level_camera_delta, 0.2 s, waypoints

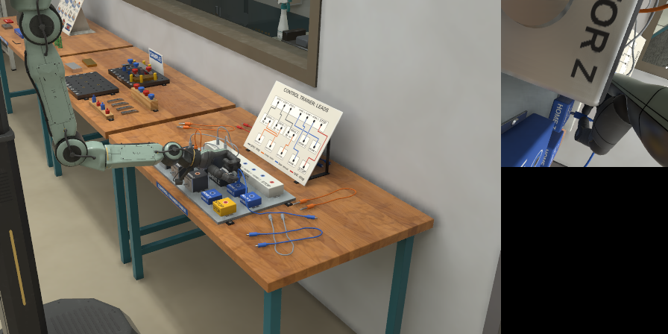R -28 1006 1962, 84 37 -40, 43 -1 90, 0, tips 23 41 129, 25 66 131, 8 54 76, -13 52 68. Base. Camera 1078, 0 44 90, 100 -1 0

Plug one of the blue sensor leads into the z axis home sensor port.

R500504500500500500501t501508496i501491495m500500500r500500500 B500500500
